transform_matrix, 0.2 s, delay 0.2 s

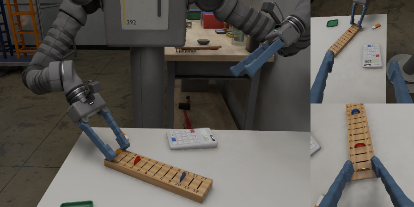R 551 -43 44, 33 62 -71, 88 -48 0, 42. L 419 301 229, 22 -75 -63, -96 -4 -29, 124. Camera 1187 92 445, -92 -5 -39, -5 100 0
right matrix: 0.339 0.880 0.333 0.551 0.628 -0.475 0.616 -0.043 0.701 0.001 -0.713 0.044; gripper: 0.042
left matrix: -0.188 -0.957 0.220 0.419 -0.663 -0.041 -0.748 0.301 0.725 -0.287 -0.627 0.229; gripper: 0.124

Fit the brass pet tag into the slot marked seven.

right matrix: 0.339 0.880 0.334 0.551 0.628 -0.476 0.616 -0.043 0.701 0.001 -0.714 0.044; gripper: 0.000
